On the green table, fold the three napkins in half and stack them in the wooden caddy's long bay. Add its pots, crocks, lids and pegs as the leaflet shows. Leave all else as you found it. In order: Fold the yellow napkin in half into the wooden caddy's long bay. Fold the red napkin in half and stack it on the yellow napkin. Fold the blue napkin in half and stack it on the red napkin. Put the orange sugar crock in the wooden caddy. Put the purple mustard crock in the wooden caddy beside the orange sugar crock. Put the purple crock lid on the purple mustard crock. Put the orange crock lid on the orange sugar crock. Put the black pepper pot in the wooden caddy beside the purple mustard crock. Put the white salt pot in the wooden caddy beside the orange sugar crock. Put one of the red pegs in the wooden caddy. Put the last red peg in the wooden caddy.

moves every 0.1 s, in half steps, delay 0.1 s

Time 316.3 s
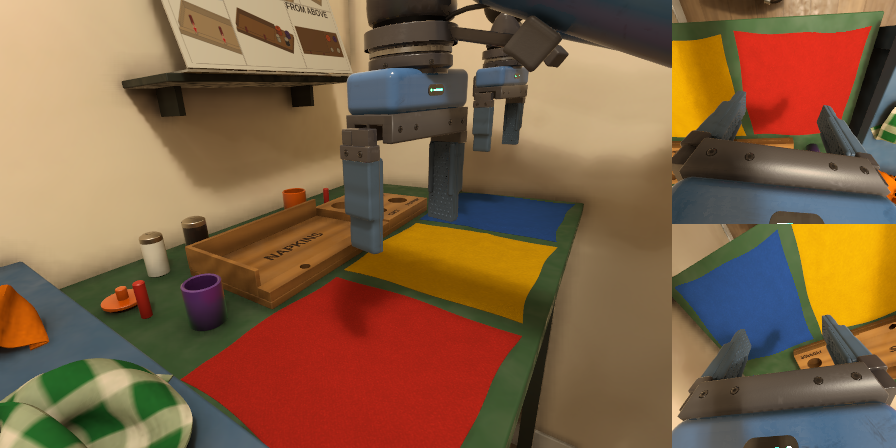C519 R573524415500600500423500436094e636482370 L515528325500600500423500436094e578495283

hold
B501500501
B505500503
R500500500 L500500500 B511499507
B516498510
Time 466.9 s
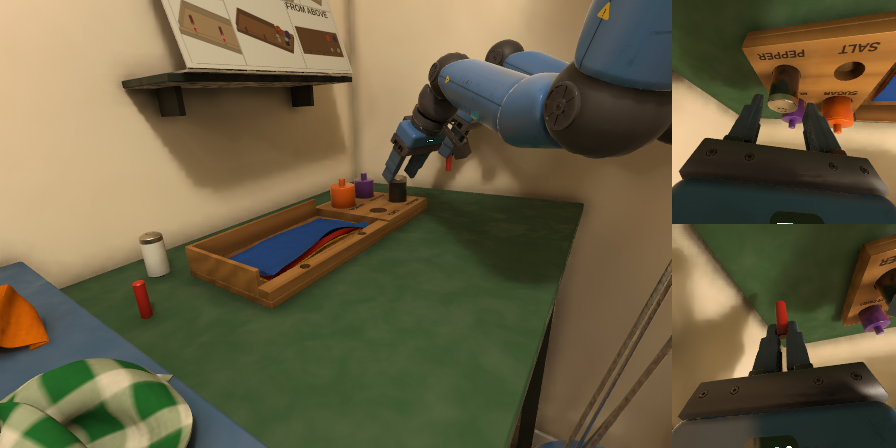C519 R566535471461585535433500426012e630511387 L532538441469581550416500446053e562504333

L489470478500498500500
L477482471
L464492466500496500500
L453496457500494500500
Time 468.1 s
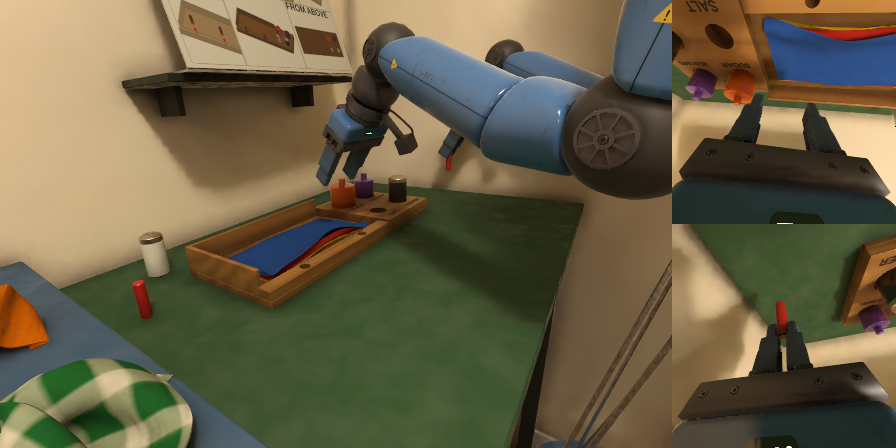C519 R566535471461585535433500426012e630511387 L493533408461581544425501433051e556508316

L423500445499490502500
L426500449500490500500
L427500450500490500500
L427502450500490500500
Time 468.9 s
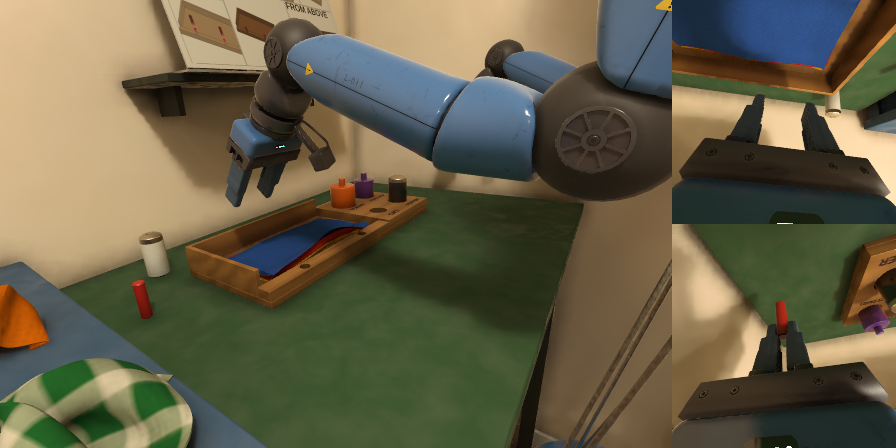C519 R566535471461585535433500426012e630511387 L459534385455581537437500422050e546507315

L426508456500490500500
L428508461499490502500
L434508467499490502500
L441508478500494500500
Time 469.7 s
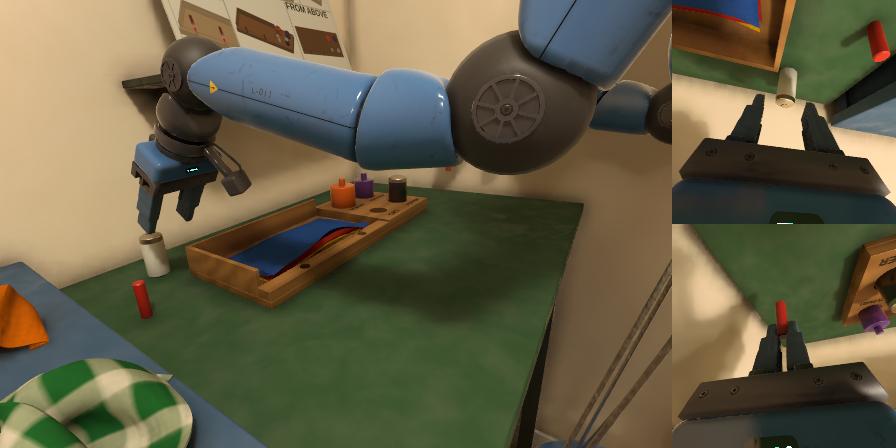C519 R566535471461585535433500426012e630511387 L433539376451581533445500417050e531501318

L469522515
L473522515
L479520513
L482520511
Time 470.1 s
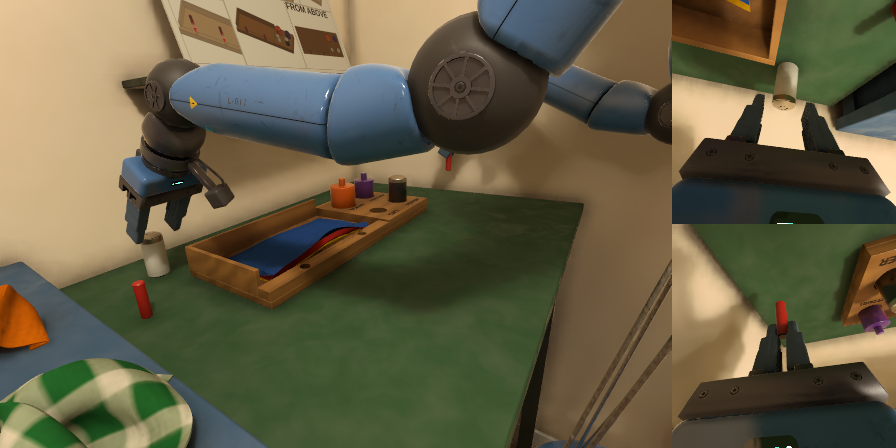C519 R566535471461585535433500426012e630511387 L427543379451581532445500416050e526498320

L485520510
L488518509
L489516507
L493514505
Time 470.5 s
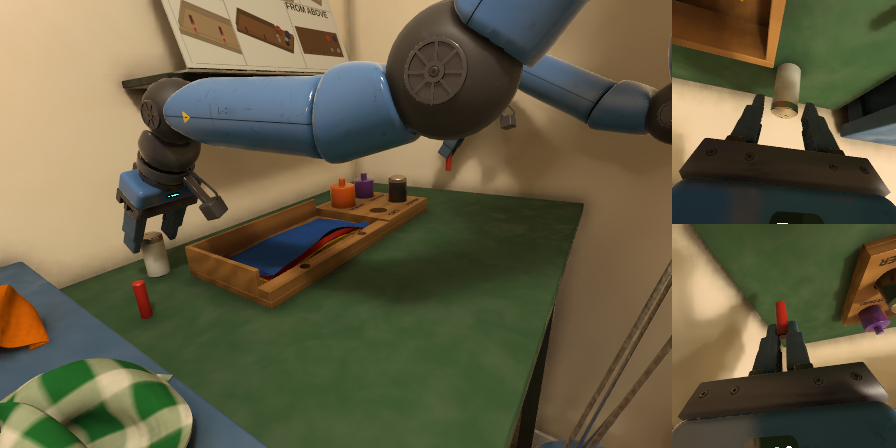C519 R566535471461585535433500426012e630511387 L424548381451581532445500416050e522495323

L496512502
L499508502
L500504500
L500502500
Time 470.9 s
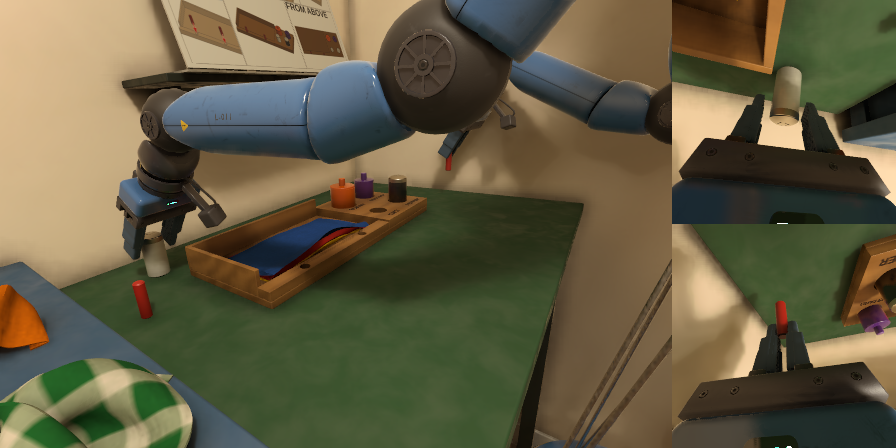C519 R566535471461585535433500426012e630511387 L423550382451581533445500416050e521495324

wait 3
L500498500500500500486
hold
hold
L501500498
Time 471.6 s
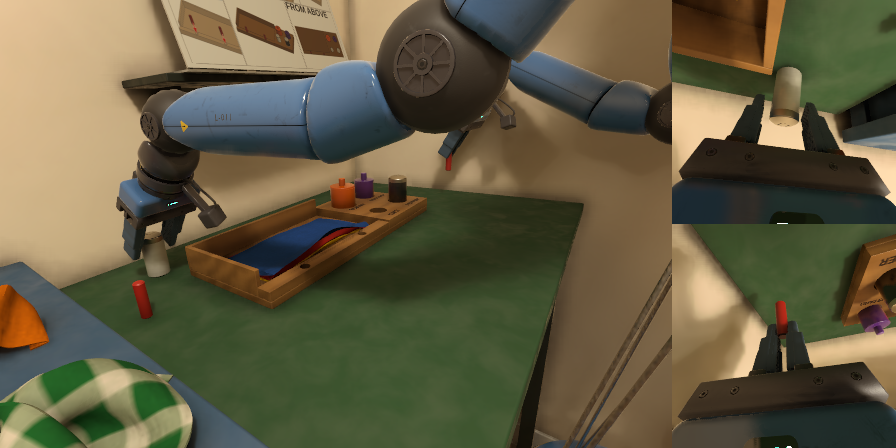C519 R566535471461585535433500426012e630511387 L423550382451581532445500416047e521494324

hold
hold
L500500500500500500489
hold
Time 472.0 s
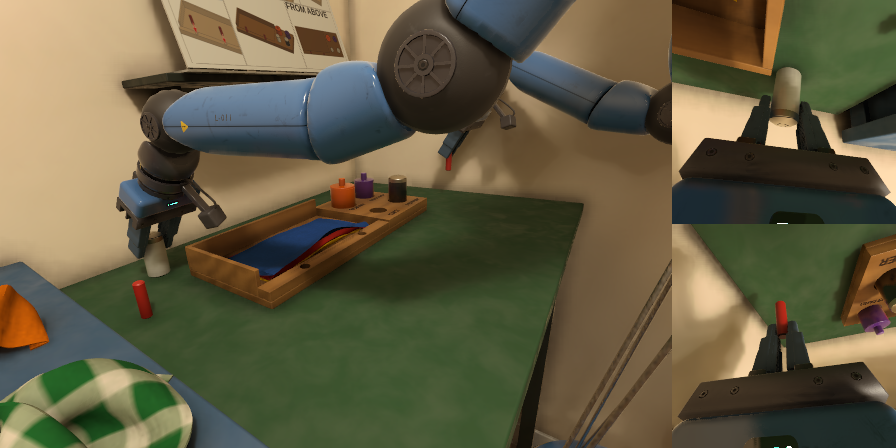C519 R566535471461585535433500426012e630511387 L423550381451581532445500416036e521495324

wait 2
L500498500
L500494500
L503486499
L505480498
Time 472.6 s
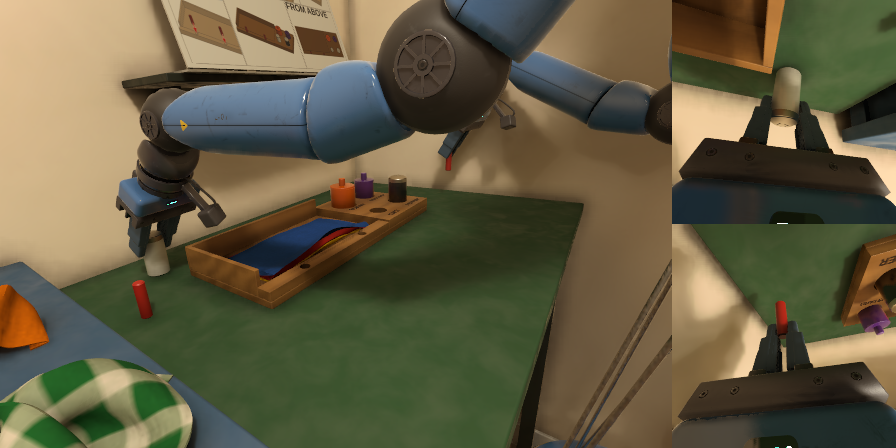C519 R566535471462585535433500426012e630511387 L423549381451581532445500416033e521495324

L509470496
L512460495
L515454494
L520452493500502500500
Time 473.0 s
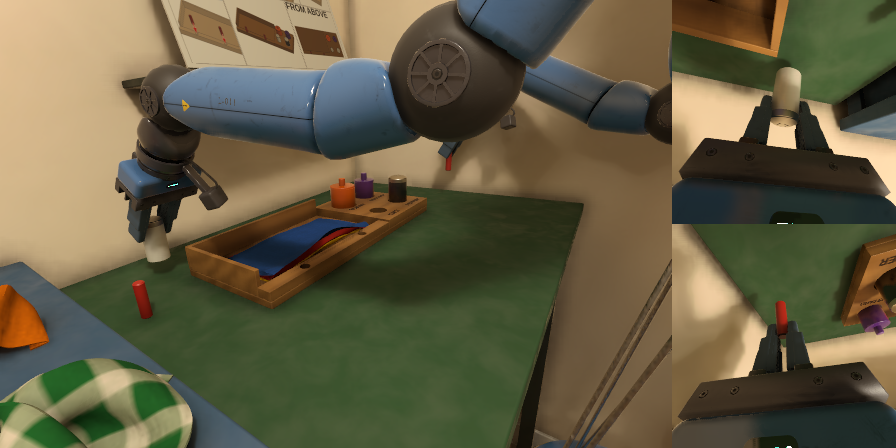C519 R566535471461585535433500426012e630511387 L425542381451581532445500416033e523496323

L526458494500504500500
L535468495500504500500
L554478498500504500500
L570484503500506500500
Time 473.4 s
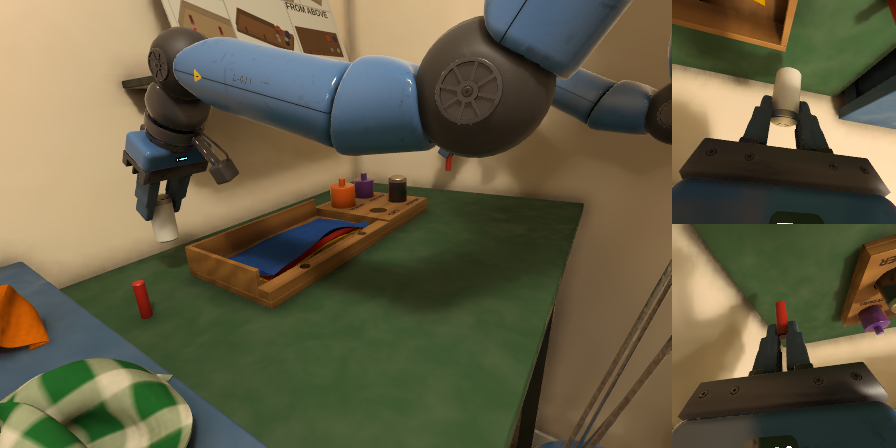C519 R566535471462585535433500426012e630511387 L434534379452581534443500418033e530500320

L579488506500508500500
L584492511500508500500
L585496520500510500500
L581500527500510500500
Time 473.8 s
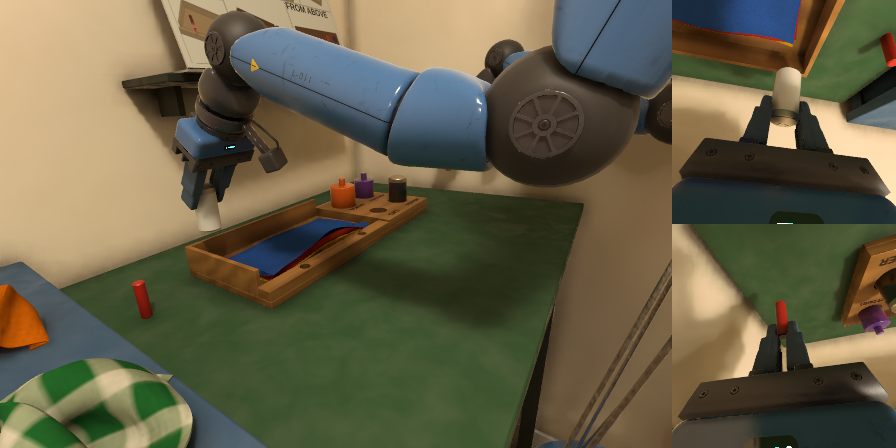C519 R566535471461585535433500426012e630511387 L452532382454581537437500422033e542506316

L582500533501508498500
L587500540501508498500
L589502546500510500500
L590502548500510500500
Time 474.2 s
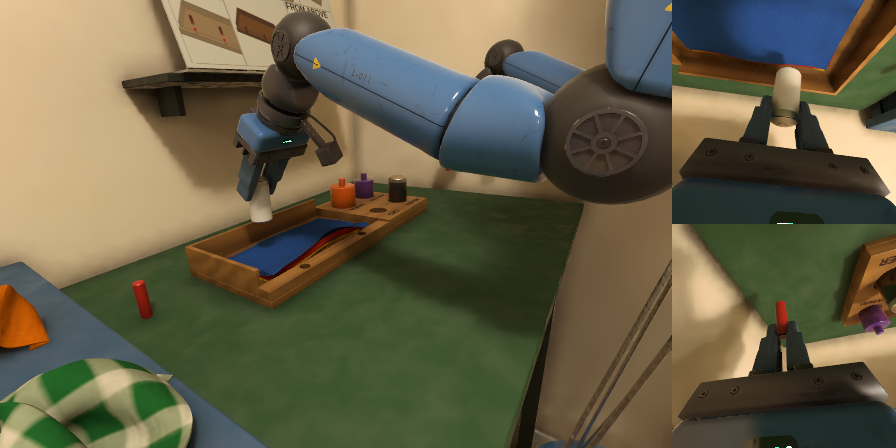C519 R566535471462585535433500426012e630511387 L469532389456581539433500426033e549508314

L586500551500510500500
L582502553500510500500
L577502555501510498500
L572502555501508498500
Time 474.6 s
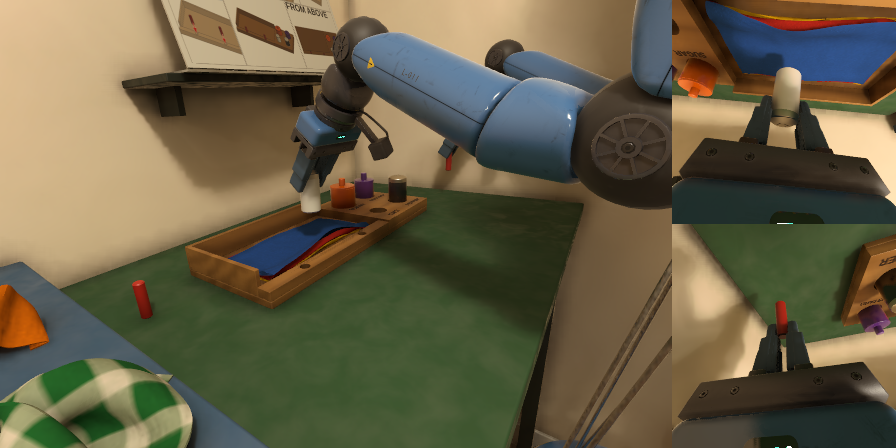C519 R566535471461585535433500426012e630511387 L490532402460581543427500431033e556509314

L572504559500508500500
L572506564500508500500
L569508564501508498500
L566508562501508498500
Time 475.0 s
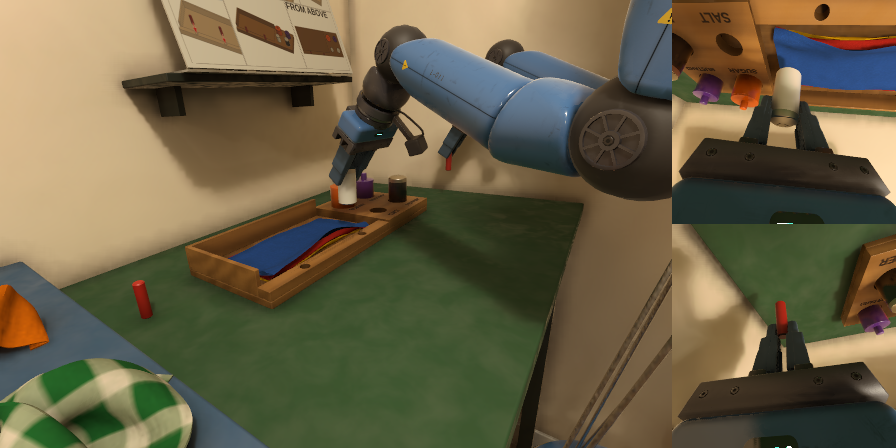C519 R566535471462585535433500426012e630511387 L504534414462581545424500435033e558508317

L555510554500508500500
L544512543
L531514531
L519516520
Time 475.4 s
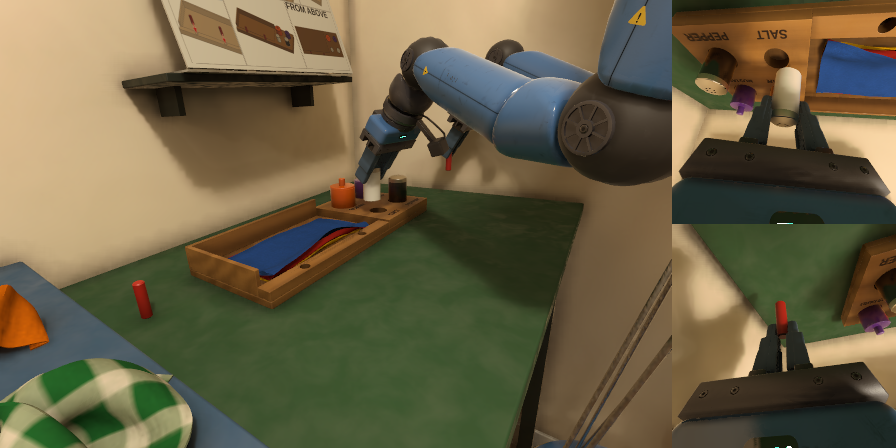C519 R566535471461585535433500426012e630511387 L515537425464581546421500438033e559507323

L512518511
L508516507
L502512504500502500500
L502506501
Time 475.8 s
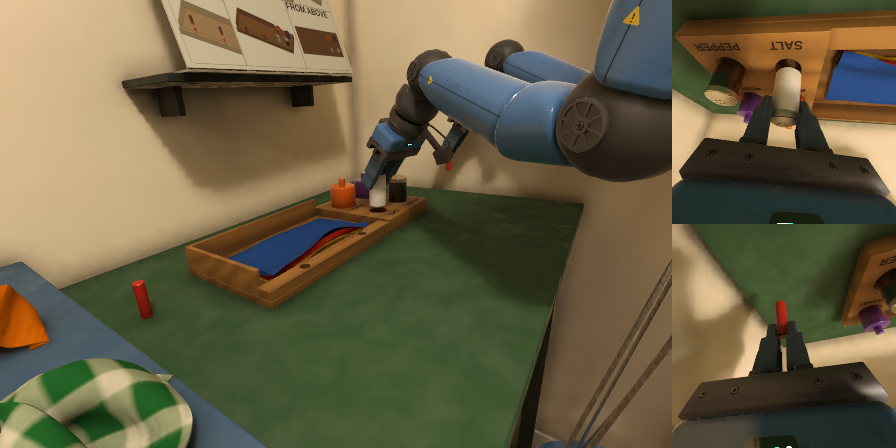C519 R566535471461585535433500426012e630511387 L518540428464581546421500438033e559507324

hold
hold
L500500500
hold
hold
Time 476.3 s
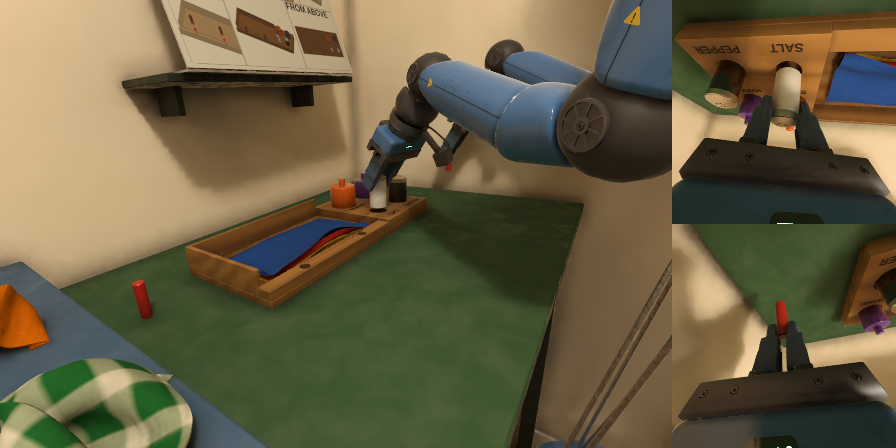C519 R566535471461585535433500426012e630511387 L518541428465581546421500439033e559507324

hold
L500500500
L501504498
L501506498
L500508500
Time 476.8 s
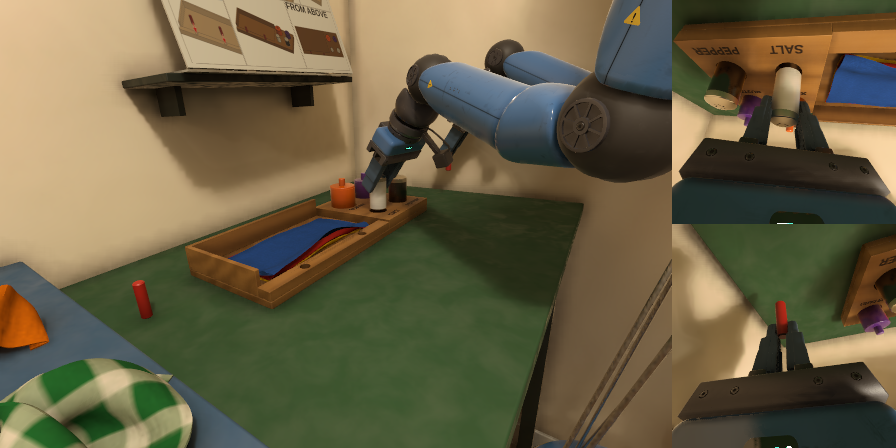C519 R566535471461585535433500426012e630511387 L518542428464581546421500439033e560507324

L500508500
L500508500
L501510498
L501512498
